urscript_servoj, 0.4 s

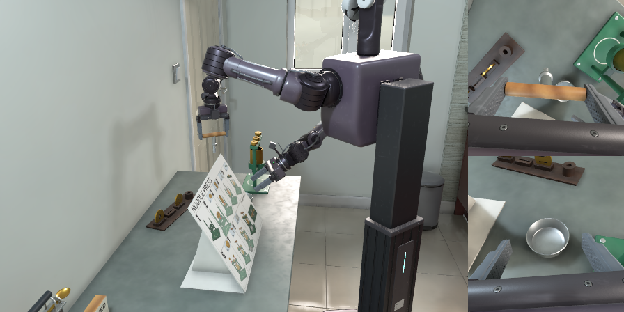R joints 64 8 -117 94 4 -31 -104, 382 226 87, 36 74 -57, 90 -44 0, 93. L joints 115 44 -123 83 -77 19 -67, 550 315 263, 0 0 -100, -22 -98 0, 99. Torso joints 851. Base. Camera -939 1109 809, 80 -48 -36, -52 -85 -3
servoj([1.1096, 0.1424, -2.0415, 1.6326, 0.0661, -0.5474, -1.8199]) # right
rq_move(40) # right
servoj([2.0094, 0.7754, -2.1459, 1.4525, -1.3455, 0.3283, -1.1676]) # left
rq_move(25) # left
set_torso([0.851])
set_base([0.000, 0.000, 0.0000])

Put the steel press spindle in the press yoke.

servoj([1.1064, 0.1392, -2.0440, 1.6262, 0.0697, -0.5451, -1.8216]) # right
servoj([2.2226, 0.5718, -2.2096, 1.5590, -1.3325, 0.5364, -0.3538]) # left
rq_move(48) # left
set_torso([0.853])
set_base([0.000, 0.000, 0.0006])
